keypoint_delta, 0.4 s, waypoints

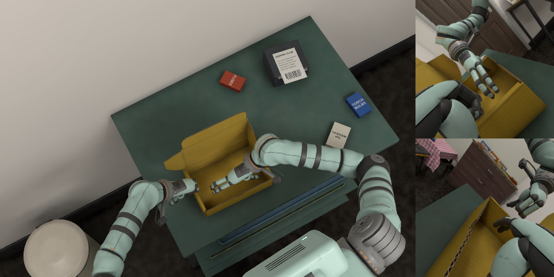R 0 1649 488, -8 100 -3, -93 -8 -35, 81, tips 15 -30 91, 18 110 90, 3 111 91. L -128 1618 457, 19 98 9, -87 21 -46, 50, tips 13 31 89, 17 -31 58, 4 -34 53. Base. Camera 2469, -5 93 36, 100 5 0

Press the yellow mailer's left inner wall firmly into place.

R473532483496502500496499498t498500499i500500500m500501500 L501523498495502499502500504t499500499i501496496m500500500 B500500500
